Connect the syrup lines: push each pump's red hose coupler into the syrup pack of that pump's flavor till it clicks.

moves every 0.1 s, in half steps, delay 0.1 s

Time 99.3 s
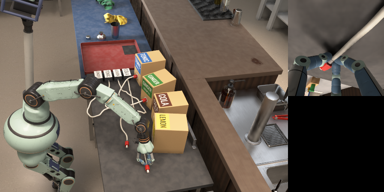C540 R538861528520593469596488526004t500482645i502504646m493505641e453764574

R500462500500498500500
R498442504500488500500
R497426508499478501500m530482470
R494422517499470501500
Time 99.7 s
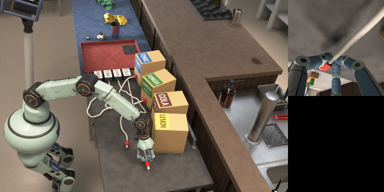C540 R538849529522593470593489534004t500483645i502504646m493505641e449757576

R492426526497466503500
R489444542497464503500
R486460556499462501500
R483476561499464501500
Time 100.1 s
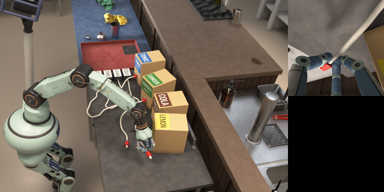C540 R536837538529593475581491558004t500483645i502504646m493505641e442745580

R483484561499464501500
R481490563498464504500
R481492560498464504500
R484496560500464503500
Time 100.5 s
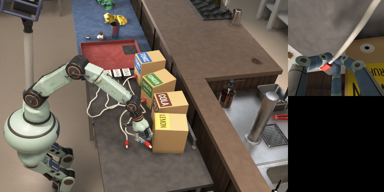C540 R532834552533593482562493578004t500483645i502504646m493505641e437738585

R484496560499464501500
R483498559499464501500
R483500559500464503500
R483500559500464503500
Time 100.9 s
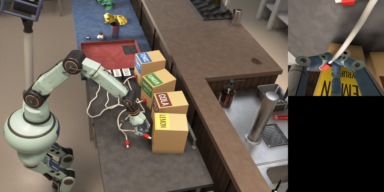C540 R529834563536593489541495591004t500483645i501503646m493505641e433734589

R483502559499464501500
R484502560499464501500
R484504560499464501500
R484508563499464501500
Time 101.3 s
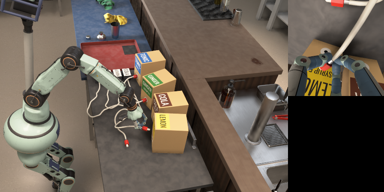C540 R525834577536593497514497599004t500483645i501503646m493505641e430731592

R484510566499464501500
R484516569499464501500
R485524567498464504500
R490538566498464504500
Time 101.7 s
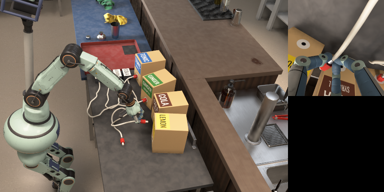C540 R522837592535594506486499599004t500483645i501503646m493505641e428730596

R495552563499466501500
R513560556500478500500
R529556544
R537540529
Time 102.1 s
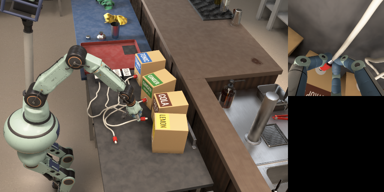C540 R524850606532594511467500594004t500483645i501503646m493505641e436736600

R533524516
R518510508
hold
R500498500
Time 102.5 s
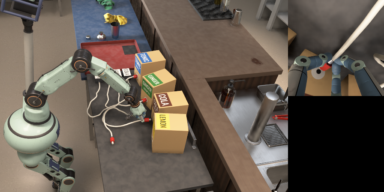C540 R529853608532594511467500594004t500483645i501503646m493505641e440740601

hold
hold
hold
R500500500
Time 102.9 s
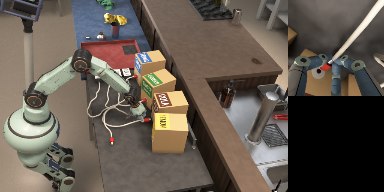C540 R529853608532594511467500594004t500483645i501503646m493505641e440740601

R504500502
R510498502499496501500
R515496502
R517496504500496500500
R518498505
